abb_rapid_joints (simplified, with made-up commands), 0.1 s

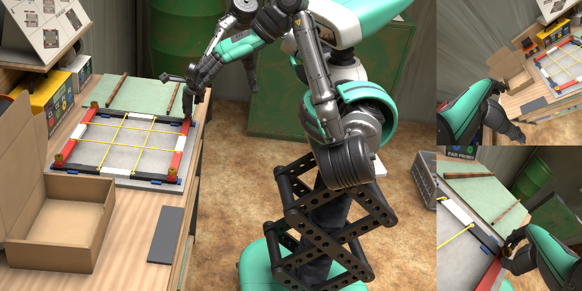R joints 121 28 -119 103 91 -103 155, 477 -162 923, 0 0 -100, 5 -100 0, 23, tips 16 28 124, 24 67 126, 6 66 125, -10 43 56, -22 42 51. L joints 116 66 -48 104 88 -115 34, 413 323 1268, 0 0 -100, -100 0 0, 96, tips 15 12 123, 21 -106 124, 4 -106 125, -13 -107 122, -28 -104 102. Torso joints 220. Base. Camera 519 1203 1701, -10 -83 -55, -99 6 9
T_ROB_R: MoveAbsJ [121.2,27.5,-118.6,102.7,91.0,-102.9,155.1], v10, fine, tool0;
T_ROB_R: g_MoveTo 23.4;
T_ROB_R: Set_thumb [15.8,28.0,124.2];
T_ROB_R: Set_index [24.4,67.0,126.0];
T_ROB_R: Set_middle [5.6,65.7,125.3];
T_ROB_R: Set_ring [-9.8,43.1,56.3];
T_ROB_R: Set_little [-21.7,41.8,51.1];
T_ROB_L: MoveAbsJ [115.6,66.5,-47.7,103.8,87.6,-114.7,34.0], v10, fine, tool0;
T_ROB_L: g_MoveTo 96.0;
T_ROB_L: Set_thumb [15.0,12.0,123.1];
T_ROB_L: Set_index [21.1,-105.7,124.2];
T_ROB_L: Set_middle [4.0,-106.2,125.3];
T_ROB_L: Set_ring [-12.5,-106.9,121.5];
T_ROB_L: Set_little [-28.1,-104.4,102.2];
Set_torso [220.3];
Set_base [0.0,0.0,0.0];

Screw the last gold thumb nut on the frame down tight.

T_ROB_R: MoveAbsJ [125.1,32.8,-121.2,113.7,79.8,-95.0,139.2], v500, fine, tool0;
T_ROB_R: g_MoveTo 30.4;
T_ROB_R: Set_thumb [15.8,24.8,124.2];
T_ROB_R: Set_index [24.4,70.0,126.0];
T_ROB_R: Set_middle [6.6,70.7,125.3];
T_ROB_R: Set_ring [-9.8,41.1,62.3];
T_ROB_R: Set_little [-21.7,40.8,54.1];
T_ROB_L: MoveAbsJ [115.7,66.4,-47.7,103.8,87.6,-114.8,34.0], v10, fine, tool0;
Set_base [0.0,0.1,0.0];
